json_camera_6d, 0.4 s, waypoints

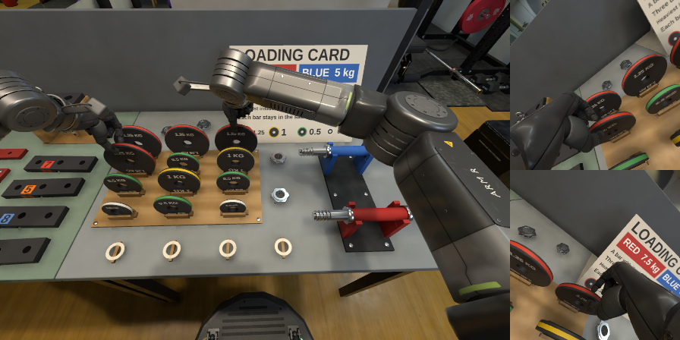R -58 -129 589, 0 62 79, -2 -79 62, 7, tips 15 31 125, 15 63 126, 6 44 74, -10 40 66, -22 39 60. L -360 -67 540, 0 62 79, 3 78 -62, 11, tips 15 -29 124, 15 -66 125, 6 -43 74, -10 -40 67, -22 -39 60. Base. Head -2 47. Camera 1324, 0 -62 -79
{"right": {"position": [-0.058, -0.129, 0.589], "rotation": [-1.000, 0.019, -0.014, -0.024, -0.788, 0.616], "gripper": 0.007, "thumb": [0.015, 0.031, 0.125], "index": [0.015, 0.063, 0.126], "middle": [0.006, 0.044, 0.074], "ring": [-0.010, 0.040, 0.066], "little": [-0.022, 0.039, 0.060]}, "left": {"position": [-0.360, -0.067, 0.540], "rotation": [1.000, -0.021, 0.022, 0.030, 0.785, -0.619], "gripper": 0.011, "thumb": [0.015, -0.029, 0.124], "index": [0.015, -0.066, 0.125], "middle": [0.006, -0.043, 0.074], "ring": [-0.010, -0.040, 0.067], "little": [-0.022, -0.039, 0.060]}, "base": [0.000, 0.000, 0.000], "head": [-0.032, 0.819]}

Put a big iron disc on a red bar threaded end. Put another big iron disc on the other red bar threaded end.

{"right": {"position": [-0.058, -0.112, 0.608], "rotation": [-1.000, 0.018, -0.015, -0.023, -0.788, 0.616], "gripper": 0.000, "thumb": [0.015, 0.041, 0.123], "index": [0.017, 0.053, 0.123], "middle": [0.006, 0.044, 0.074], "ring": [-0.010, 0.040, 0.066], "little": [-0.021, 0.039, 0.060]}, "left": {"position": [-0.359, -0.052, 0.558], "rotation": [1.000, -0.022, 0.021, 0.030, 0.790, -0.613], "gripper": 0.001, "thumb": [0.015, -0.035, 0.124], "index": [0.016, -0.058, 0.125], "middle": [0.006, -0.044, 0.074], "ring": [-0.010, -0.041, 0.066], "little": [-0.021, -0.039, 0.060]}, "base": [0.000, 0.000, 0.000], "head": [-0.033, 0.819]}
